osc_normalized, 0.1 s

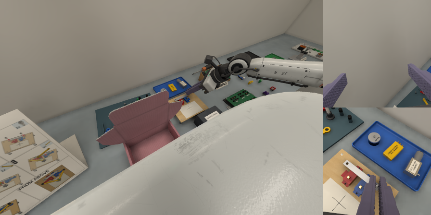R 422 -381 74, 49 27 -83, 48 -88 0, 8. L 406 295 513, 77 -58 -28, -63 -77 -13, 128. Base. Head -30 54. Camera 133 -37 509, 50 -30 -81, -51 -86 0

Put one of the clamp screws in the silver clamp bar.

[-0.001, -0.001, -0.005, 0.000, 0.000, 0.000, 1.00, 0.000, 0.000, 0.000, 0.000, 0.000, 0.000, -1.00, 0.000, 0.000, 0.000, 0.000, 0.000]
